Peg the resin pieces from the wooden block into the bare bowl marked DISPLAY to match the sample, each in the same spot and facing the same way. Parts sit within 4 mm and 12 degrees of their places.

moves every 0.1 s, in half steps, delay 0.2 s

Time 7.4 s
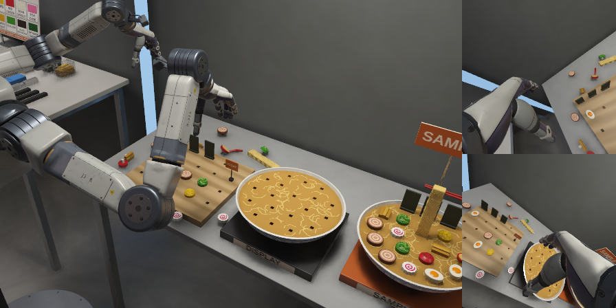C534 R489635487500600500554500584096t515488623i521606624m504606625r487607622l472604602e459648415 L430634589500600500446500416096t515512623i521394624m504394625r487393622l472396602e345628581

hold
B500497500
B500490500
B500480500
B500469500
B500459500
B500451500
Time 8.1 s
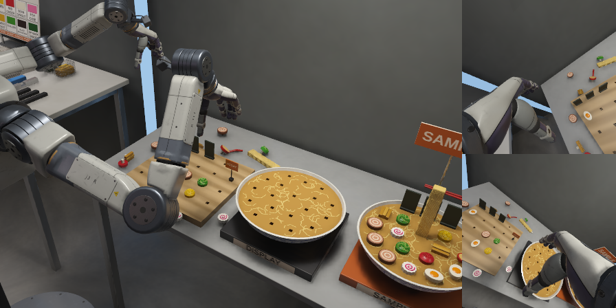C534 R491635485500600500554500584096t515488623i521606624m504606625r487607622l472604602e462648413 L432634587500600500446500416096t515512623i521394624m504394625r487393622l472396602e349628578

B500444500
B500439500
B500435500
B501433500
B501432500
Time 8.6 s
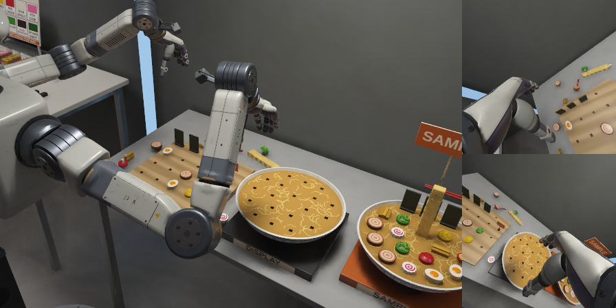C534 R518635468500600500554500584096t515488623i521606624m504606625r487607622l472604602e485648398 L459634570500600500446500416096t515512623i521394624m504394625r487393622l472396602e372628563

B500433500
B500436500
B500440500
B500445500
B500451500
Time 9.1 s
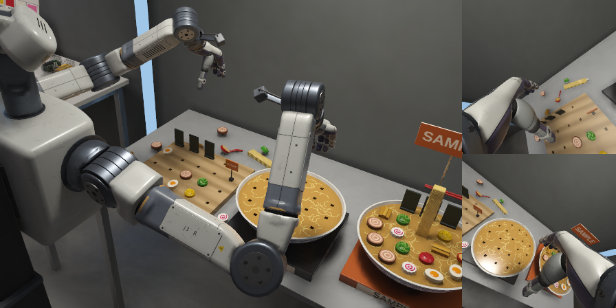C534 R546636450500600500554500584096t515488623i521606624m504606625r487607622l472604602e516648378 L487634552500600500446500416096t515512623i521394624m504394625r487393622l472396602e402628544

B500460500
B500469500
B500478500
B500488500
B500497505
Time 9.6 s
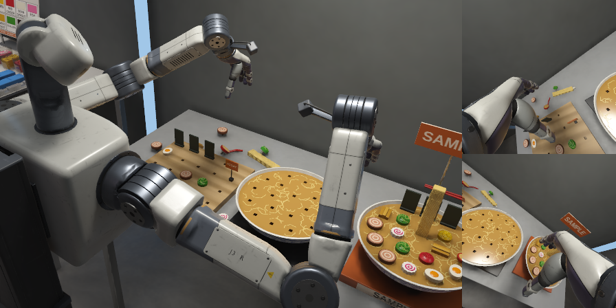C534 R568636436500600500554500584096t515488623i521606624m504606625r487607622l472604602e536648365 L509634538500600500446500416096t515512623i521394624m504394625r487393622l472396602e423628530

B500501517
B500501535
B500500550
B500499560
B500499562
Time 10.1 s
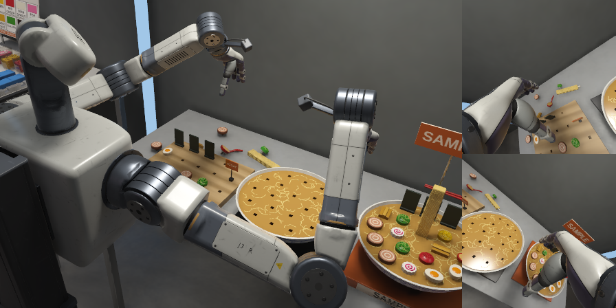C534 R568635443500600500550500587096t515488623i521606624m504606625r487607622l472604602e541648370 L504634542500600500450500413096t515512623i521394624m504394625r487393622l472396602e420628530

B500500558
B500500549
B500500533
B500500515
hold
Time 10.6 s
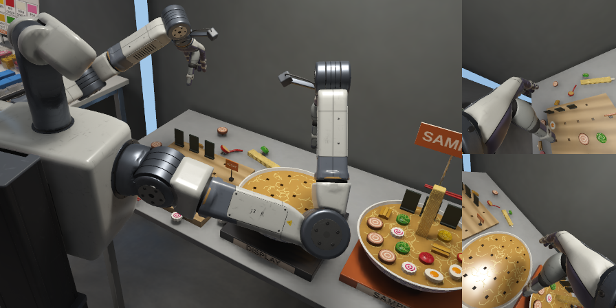C534 R557635479500600500529500596096t515488623i521606624m504606625r487607622l472604602e549648400 L472634561500600500471500404096t515512623i521394624m504394625r487393622l472396602e395628529

hold
hold
hold
hold
hold
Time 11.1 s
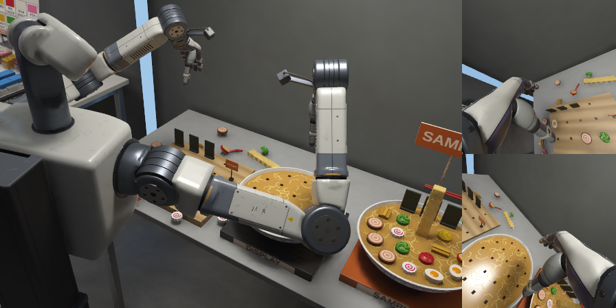C534 R557635481500600500528500596096t515488623i521606624m504606625r487607622l472604602e549648403 L471634561500600500472500404096t515512623i521394624m504394625r487393622l472396602e393628529

hold
hold
Rr500499500
Ri501500500m501500500r500482501l500495503
Ri502500500r501452490l503467506
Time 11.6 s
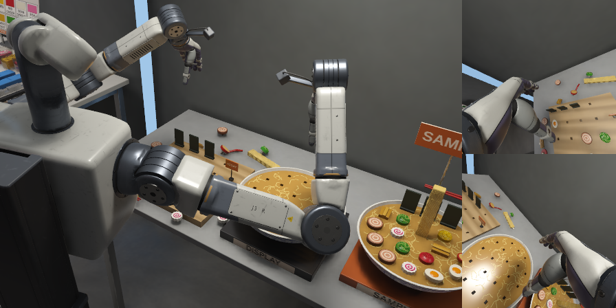C534 R557635481500600500528500596096t515488623i521606624m504606625r487607622l472604602e549648403 L471634561500600500472500404096t515512623i521394624m504394625r487393622l472396602e393628529

Rm502500500r502437461l507440489
Ri502500500r502454449l507441461
Rr502480458l502468454
Rr501497482l501493468
Rl501501490
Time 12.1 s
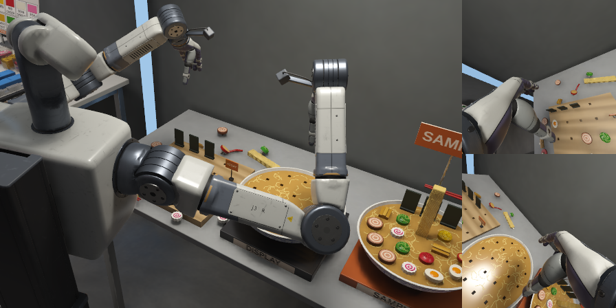C534 R557635481500600500528500596096t515488623i523605624m506606625r489541580l478539582e549648403 L471634561500600500472500404096t515512623i521394624m504394625r487393622l472396602e393628529

R501500502t500504501i500494501m500495500r500500495l501500495 L497500500t500499500r500501500
R512498508506506501500t500512501i500485501m500488500 L480498504m500501500e476496509
R524494517511512501500t500511501i500486501m500488500 L457496507502500499500e448490519
R536492528518518500500t500513500i500489500m500488500 L428494512504502499500t500501500e413482527
R545490536523524499500t500512500i500489500m500488500 L406494517504502499500e388472527
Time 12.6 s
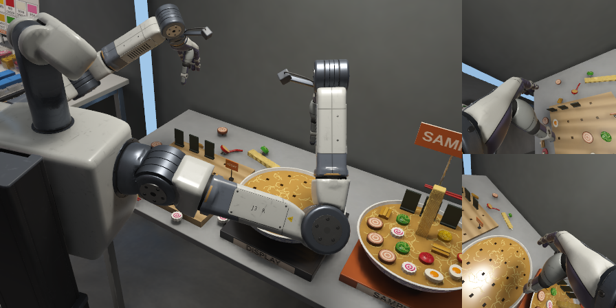C534 R559635482500600503530498595086t515495624i524595626m506599625r490540566l479539560e549648403 L468634562500600500472500404096t515511623i521394624m504394625r487394622l472396602e391628530

R551490541527526499500t500513500i500489500m500488500 L393494520504502499500i500501500e373468521
R554488544528528500500t500514500i500489500m500488500 L390494520503502497500e378482512
R555490543528528500500t500511500i500495500m500489500 L390496517503502497500e387504504
R555490543528528500500t500503500i500495500m500495500 L391496519504502499500i500499500e397512497
R557490544530528499500t500502500m500496500 L391496519504504499500
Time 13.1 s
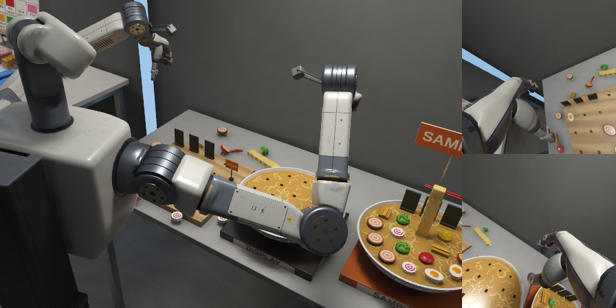C534 R571632493502597524550478584051t515514624i524578626m506581625r490540566l479539559e549650405 L443633566502600505471505404096t515512623i521396624m504395625r487394622l472396602e363622535

R554492544530528499500i500498500 L391500519504504499500
R551490544529528497500t500510499i499495499m500494499r500501498l500501499 L391500519506502498500
R548490546530526496500t500502500i500498500m500499500r500501500l500501500 L390506517506502498500
R545488549532522492500t500509499i500495499m500495499r500501499l500500499 L395520516506502498500
R542490551534520491500t500497500i500502500m500502500r500500501l500500501 L399536518507502499500
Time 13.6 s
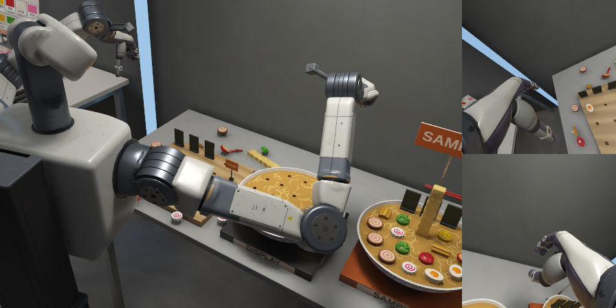C534 R586629505512588546568459561037t515521624i523573625m506573625r490540565l479539559e549652407 L415632572504599510469511406096t515512623i521395624m504395625r487394622l472396602e336627532

R539490551534518488500i500502500 L406554517504504499500
R536490553535518487500 L412564515504504499500
R530488556534516485500 L416572514506502498500
R521488560535512482500 L422578515
R505490566533506481500 L426580514504502499500
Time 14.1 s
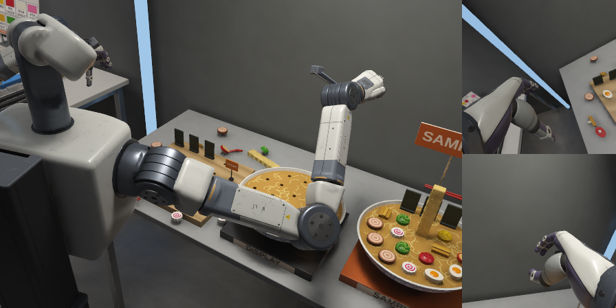C534 R597626519529568567571438533039t515520624i523574625m506574625r490540566l478539559e548658414 L390644576506599515466516407096t515512623i521395624m504395625r487394622l472396602e311636520

R488492574532500479500 L430576513504502499500
R465490580529492476500 L442562508504502499500
R444492584525486474500 L457544507
R432492584523482471500 L477524503502500499500
R430496582520480474500
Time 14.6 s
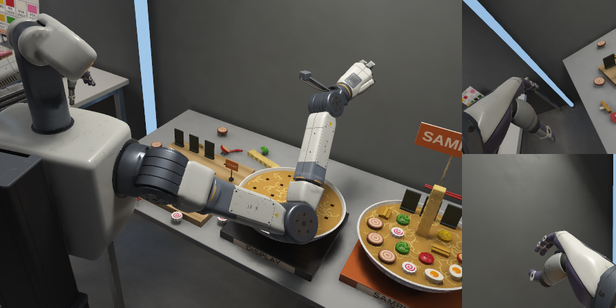C534 R594621539538541583558420513040t515520624i523574625m506574625r490540566l478539559e540672432 L372663579507598519465520409096t515512623i521395624m504395625r487394622l472396602e294641504

R427500578517478476500 L500502500
R420506573512474477500
R411514562506472479500
R406518553502472483500
R404520550499472483500
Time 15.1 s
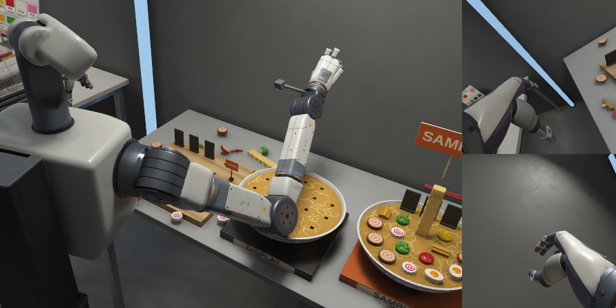C534 R574621560527521594536407510040t515520624i523574625m506574625r490540566l478539559e531679446 L370665580507598519465521409096t515512623i521395624m504395625r487394622l472396602e292641501

R405520549497472484500
R407522550497472484500
R407522550497470484500
R404522550497470484500
R405524549496470485500
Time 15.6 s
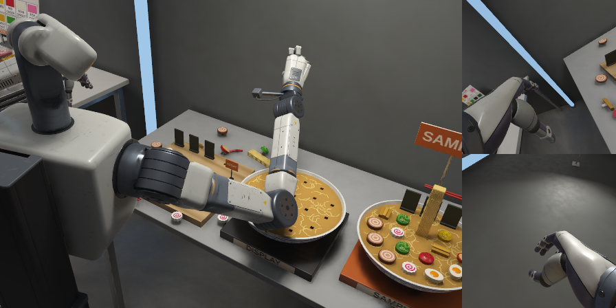C534 R548626573506519598518403518040t515520624i523574625m506574625r490540566l478539559e531678449 L370665579507598519465521409096t515512623i521395624m504395625r487394622l472396602e292641501

R404528544495470484500
R405532539490470482500
R403540530486472483500
R404546519482472484500
R405552513480472482500
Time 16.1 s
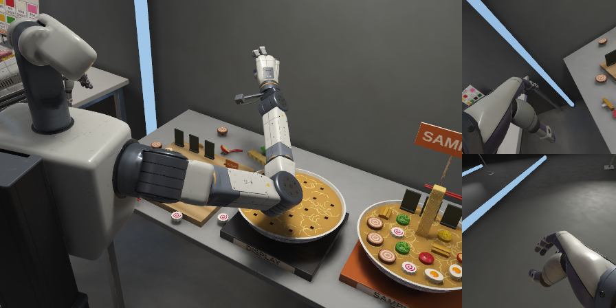C534 R522633585483525595497403525040t515520624i523574625m506574625r490540566l478539559e534669455 L370665580507598519465521409096t515512623i521395624m504395625r487394622l472396602e292641501

R408554510480472482500
R408556510478472482500
R408556510478472482500
R408556510478472482500e492446540
R405556510478472482500
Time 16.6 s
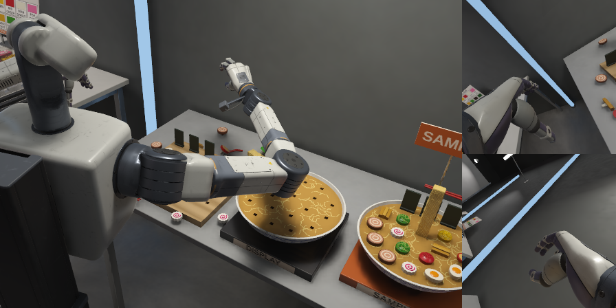C534 R499647588468543584477410537040t515519624i523574625m506574625r490540566l478539559e538656460 L370665579507598519465521409096t515512623i521395624m504395625r487394622l472396602e292641501

R405554510478474482500
R409556509478474482500
R419558502475476479500
R431558494474482477500
R446556487473486476500
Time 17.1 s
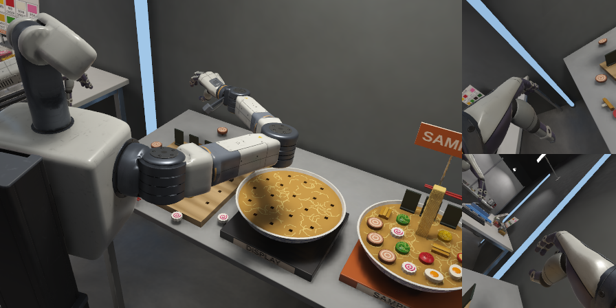C534 R472664590458566562451426546040t515520624i523574625m506574625r490540566l478539559e533643473 L370665579507598519465521409096t515512623i521395624m504395625r487394622l472396602e292641501

R455558483471488474500
R461556480471490474500
R462558479471490474500
R462558479470490473500
R462558479470492473500
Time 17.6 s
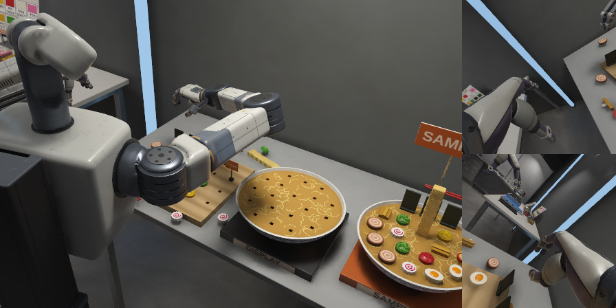C534 R459680585468587538432451554040t515519624i523574625m506574625r490540566l478539559e524627483 L370665579507598519465521409096t515512623i521395624m504395625r487394622l472396602e292641501

R461558480471492474500
R462558479473492473500
R462560479473490473500e423492539
R464558481474490475500e433514534
R473558486479494481500e455534524
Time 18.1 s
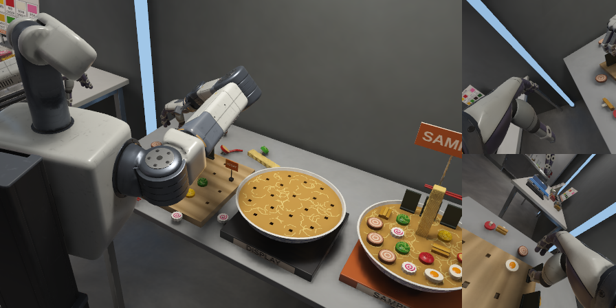C534 R450696579489599512419484557040t515519624i523574625m506574625r490540566l478539559e506615494 L370665579507598519465521409096t515512623i521395624m504395625r487394622l472396602e292641501

R485552491490498490500
R495534497
R499512498499500498500
R500500500
hold
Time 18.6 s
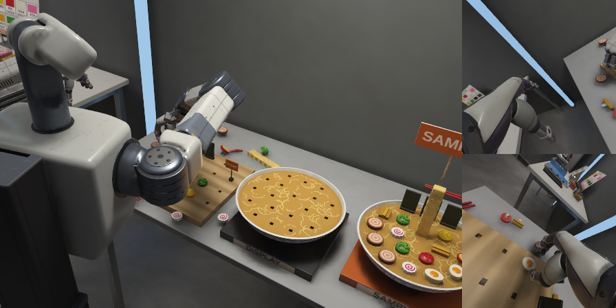C534 R445708576500600500416500555040t515519624i523574625m506574625r490540566l478539559e496621499 L370665580507598519465521409096t515512623i521395624m504395625r487394622l472396602e292641501

hold
R498518501501498502500e506524501
R497534503e507542499
R498540501e504546502
R500536503e503540500 Le500500500
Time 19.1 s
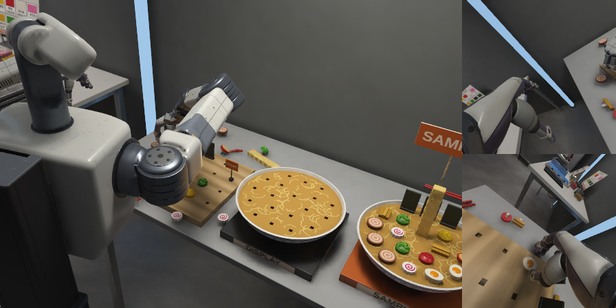C534 R445710576500600500416500554040t515520624i523574625m506574625r490540566l478539559e496623499 L370665579507598519465521409096t515512623i521395624m504395625r487394622l472396602e292641501

R500532500e502532499
R500526500e502530499
R501514502
hold
hold
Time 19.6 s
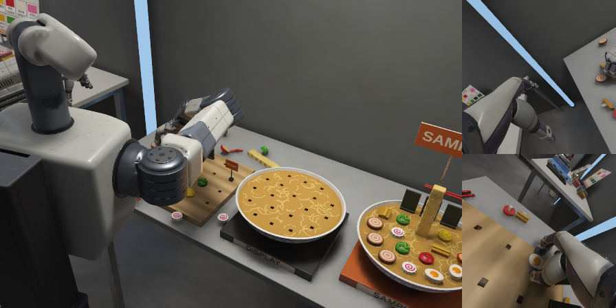C534 R445719576499600500416500554040t515520624i523574625m506574625r490540566l478539559e497633499 L370665579507598519465521409096t515512623i521395624m504395625r487394622l472396602e292641501

hold
Rt500505500i500495500m500496500
hold
Rm500496500
Rt500503500i500495500m500496500
Rt500503500i500495500m500496500
Ri500495500m500496500
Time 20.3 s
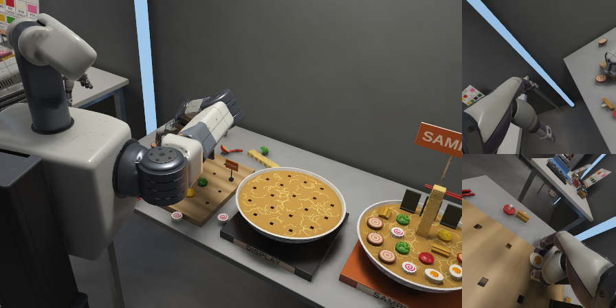C534 R445719576499600500416500554033t515523624i524570625m506571625r490540566l478539559e497634499 L370665579507598519465521409096t515512623i521395624m504395625r487394622l472396602e292641501

Rt500498500i500501500m500496500
Ri500501500m500496500
Rt500508499i499495499m500498499r500500499
Rt501518496i499491498m500496498r500500497l501500497
Rt501519496i499490498m500496498
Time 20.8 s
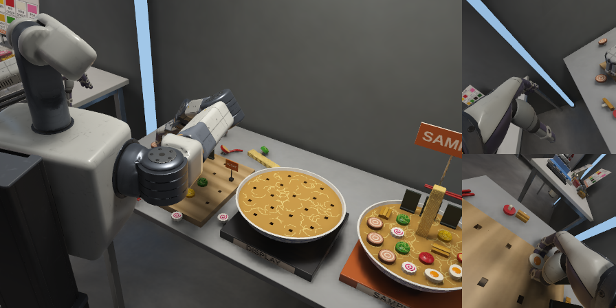C534 R445719576499600500416500554030t515522624i524568626m506566625r490540566l478539559e497634499 L370665579507598519465521409096t515512623i521395624m504395625r487394622l472396602e292641501

Rm500494498r500500497
Rm500493498r500500497l501500498
Rl501500498
Rt502516496r500500497l500500498
Rr500500497l500500498
hold
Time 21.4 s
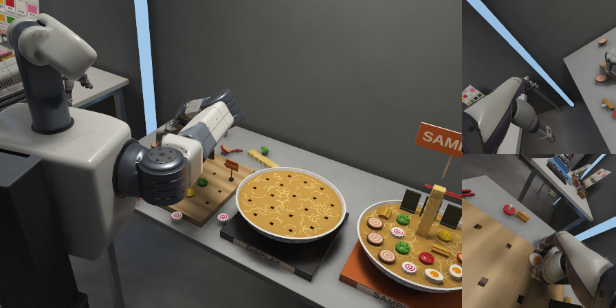C534 R445719576499600500416500554026t515525624i524566626m506566625r490540561l479539555e497634499 L370665579507598519465521409096t515512623i521395624m504395625r487394622l472396602e292641501

Rr500501497l500501498
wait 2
R499492498r499501499l500501499
R499474498e512488496
R493456501501500504500
R476448499504502512500m500494498r500501499l500501499
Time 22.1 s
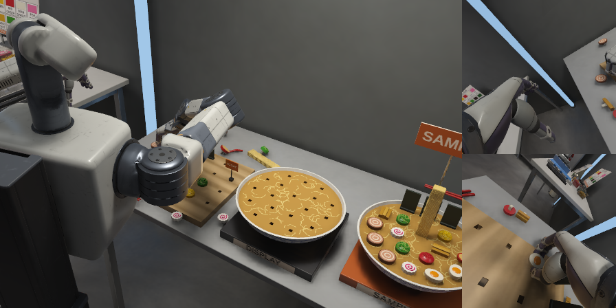C534 R445719576499600500416500554026t515525624i524566626m506566625r490541557l479540552e497633499 L370665579507598519465521409096t515512623i521395624m504395625r487394622l472396602e292641501

R455450498508504522500
R438452499511506530500
R429456498512506537500
R426460498513506538500t503518495i499490497r500501500
R425462497513506538500t503520495m500492497
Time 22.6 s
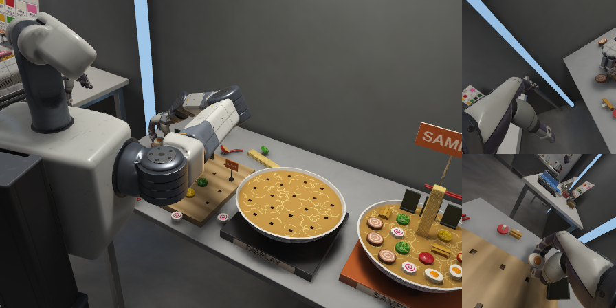C534 R436706576486599505418485556026t515525624i524566626m506566625r490542556l478542551e502630497 L370665579507598519465521409096t515512623i521395624m504395625r487394622l472396602e292641501

R423460498513506538500t503517495m500493497
R426460498512508537500t502520494m499492497
R432460499512510537500t502522494i498488497
R447456502512512537500t502523493i498488496m499491497
R468452508511516535500
